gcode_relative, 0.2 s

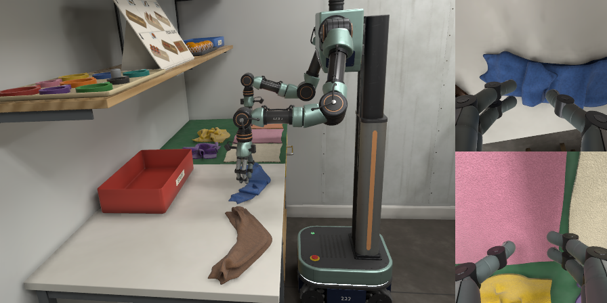R 483 -233 107, 0 0 -100, -1 100 0, 40, tips 0 -29 146, 12 28 147, -12 28 147. L 422 462 70, 1 3 -100, -29 -96 -3, 36, tips 0 28 146, 12 -26 146, -12 -26 146. Base. Camera 234 1766 630, 18 -93 -32, -98 -17 -7

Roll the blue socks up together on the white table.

T1 G91 G1 X0.0 Y0.0 Z0.0 A0.0 B0.0 C0.0 S39.5
T2 G91 G1 X0.6 Y1.7 Z0.4 A-1.1 B0.4 C0.0 S36.7
